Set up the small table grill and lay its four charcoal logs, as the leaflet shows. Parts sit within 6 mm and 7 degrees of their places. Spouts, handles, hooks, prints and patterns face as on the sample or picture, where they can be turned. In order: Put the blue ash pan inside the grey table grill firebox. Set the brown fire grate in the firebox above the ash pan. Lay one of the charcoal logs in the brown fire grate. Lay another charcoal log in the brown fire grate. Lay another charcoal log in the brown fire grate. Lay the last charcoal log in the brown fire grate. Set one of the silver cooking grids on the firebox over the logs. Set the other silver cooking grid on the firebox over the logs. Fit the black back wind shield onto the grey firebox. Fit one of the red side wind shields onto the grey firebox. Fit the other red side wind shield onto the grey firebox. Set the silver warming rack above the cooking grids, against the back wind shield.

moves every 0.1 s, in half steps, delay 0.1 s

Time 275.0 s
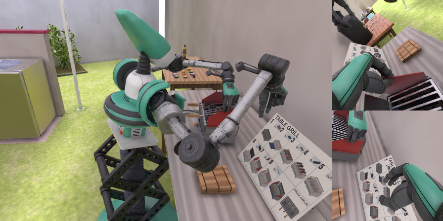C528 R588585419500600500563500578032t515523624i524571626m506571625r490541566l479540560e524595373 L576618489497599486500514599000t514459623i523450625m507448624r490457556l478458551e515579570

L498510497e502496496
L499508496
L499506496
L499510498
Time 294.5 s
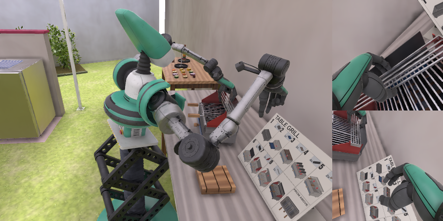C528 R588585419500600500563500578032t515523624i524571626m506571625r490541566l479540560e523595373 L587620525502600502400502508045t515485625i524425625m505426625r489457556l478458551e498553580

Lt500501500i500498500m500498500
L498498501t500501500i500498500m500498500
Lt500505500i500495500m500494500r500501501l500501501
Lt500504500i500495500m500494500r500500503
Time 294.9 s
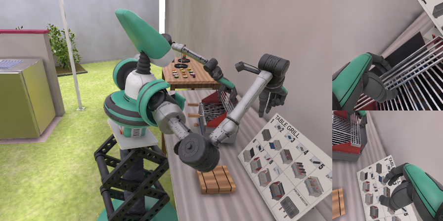C528 R588585419500600500563500578032t515523624i524571626m506571625r490541566l479540560e523595373 L587620525502600502400502508050t515487625i524423625m505423625r489457556l478458551e498553580

Lt500501500i500497500m501495500r500501504l501502505
Lt500498500r500501507l501501504
Ll501501506
L500496500m501497500r500501504
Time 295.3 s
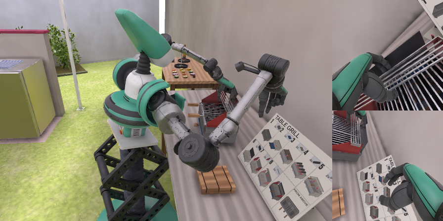C528 R588585419500600500563500578032t515523624i524571626m506571625r490541566l479540560e523595373 L587620525502600502400502508056t515489625i524419625m506419625r490459562l478460555e497553580

L500492500t500499500r500501503l500501503
L500480500l500500502
L499470498e494486495
L499458498
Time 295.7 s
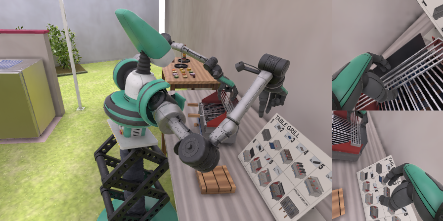C528 R588585419500600500563500578032t515523624i524571626m506571625r490541566l479540560e523595373 L587617525502600502400502508056t515488625i524419625m507416625r490460566l478461559e497552580

L499452498m500502500
L499460498
L498474501
L500486500
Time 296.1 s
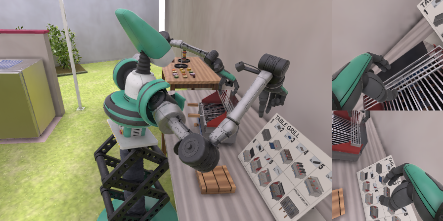C528 R588585419500600500563500578032t515523624i524571626m506571625r490541566l479540560e523595373 L586608524502600502400502508055t515488625i524419625m507418625r490460566l478461560e495549580

L500494500
hold
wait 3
L501502502
hold
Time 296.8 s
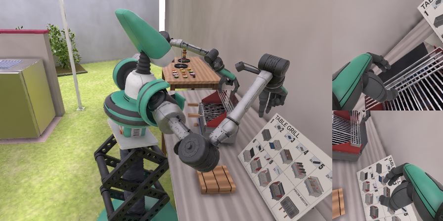C528 R588585419500600500563500578032t515523624i524571626m506571625r490541566l479540560e523595373 L586607525502600502400502508055t515488625i524419625m507418625r490460566l478461560e495549580

L500500500
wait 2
L495494496t500506500i500494500m500494500
L489488496t500511500i500488500m500489500
L478478492t500514500i500486500m500486500
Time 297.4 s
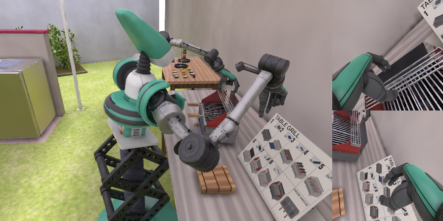C528 R588585419500600500563500578032t515523624i524571626m506571625r490541566l479540560e523595373 L586607524502600502400502508060t515491625i524416626m507415625r490460566l478461560e495549580

L468468484e479478499
L454456477e472470496
L445446472
L442440471
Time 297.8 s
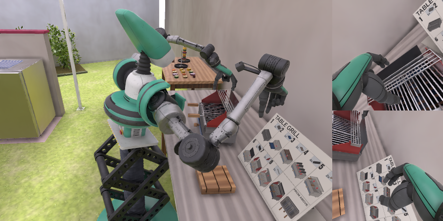C528 R588585419500600500563500578032t515523624i524571626m506571625r490541566l479540560e524595373 L578599521503600502400502508084t515503625i524404626m507403625r490460566l478461560e491545580

L442444474
L452452477
L463462481e478480494
L475476487
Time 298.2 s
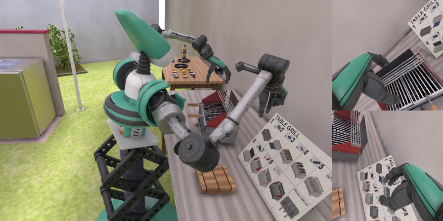C528 R588584419500600500563500578032t515523624i524571626m506571625r490541566l479540560e523595373 L567588515503600502400503508085t515503625i524404626m507403625r490460566l478461560e484540580

L485486494
L493492498
hold
hold
